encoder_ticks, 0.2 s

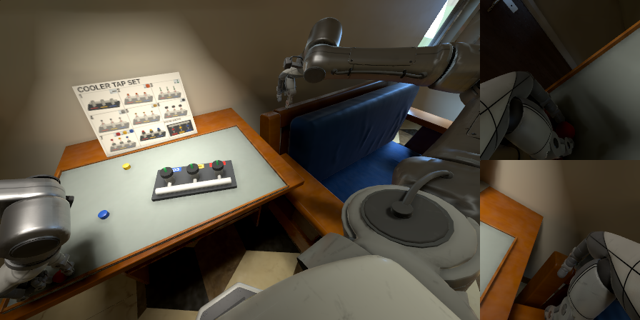R joints 69 104 -62 124 75 -65 61, 569 -482 228, 0 0 -100, 97 -26 0, 29, tips 14 20 134, 17 82 135, 7 47 80, -11 43 71. L joints 106 62 -122 128 -99 86 -11, 416 310 26, 0 0 -100, -6 -100 0, 12, tips 15 -30 134, 17 -70 136, 7 -47 80, -11 -43 71. Torso joints 622. Base. Camera 126 -41 504, 62 -35 -70, -49 -87 0
2836,3236,1339,3459,2900,1312,2738,29,14,20,134,17,82,135,7,47,80,-11,43,71,3257,2752,656,3506,921,3024,1923,12,15,-30,134,17,-70,136,7,-47,80,-11,-43,71,622,0,0,2048

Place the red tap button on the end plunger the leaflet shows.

2836,3236,1339,3459,2900,1312,2738,29,14,19,134,17,82,135,7,47,80,-11,44,71,3256,2751,656,3505,920,3024,1924,0,16,-38,132,18,-61,133,7,-47,78,-11,-43,70,622,0,0,2048
